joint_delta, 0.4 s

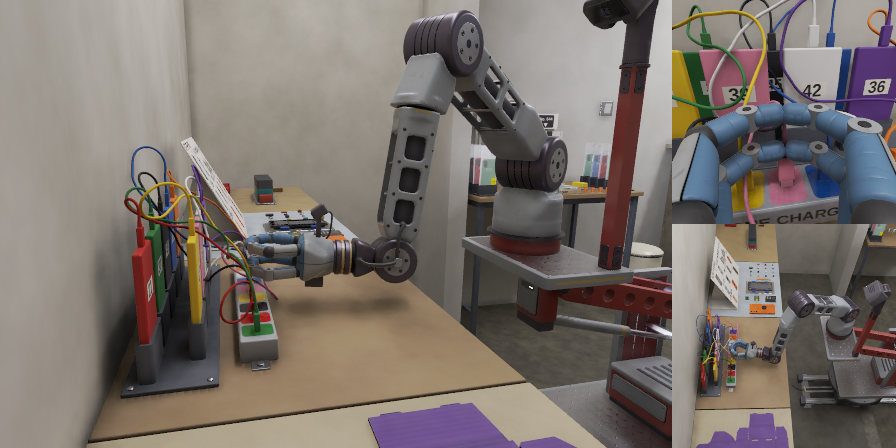R joints -29 53 114 -143 83 -98, 980 197 94, 99 -14 6, -14 -99 0, 0, tips 19 -6 131, 18 5 132, -18 8 130, -18 -7 130. Torso joints 336. Base. Camera 1008 977 310, -23 -95 -21, -97 23 0

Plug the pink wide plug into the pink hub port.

R500507498500504503501t500506496i500491496m500496498r500505498 B500500500
